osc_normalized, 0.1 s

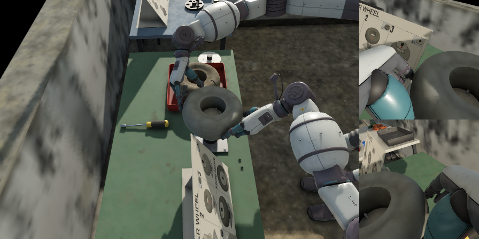R 847 -58 204, -46 42 -78, 67 75 1, 85, tips 17 -13 150, 21 128 153, 8 55 93. L 684 80 201, 49 -38 -78, -61 -79 0, 82, tips 17 13 151, 22 -126 154, 9 -54 93. Base. Camera 836 691 1043, 6 -60 -80, -100 -3 -4

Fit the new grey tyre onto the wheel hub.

[0.000, 0.000, -0.015, 0.000, 0.000, 0.000, -0.17, 0.000, 0.000, 0.000, 0.000, 0.000, 0.000, 0.000, 0.000, 0.000, 0.001, 0.000, -0.012, 0.000, 0.000, 0.000, -0.13, 0.000, 0.000, 0.000, 0.000, 0.000, 0.000, 0.000, 0.000, 0.000, 0.000, 0.000, 0.000]
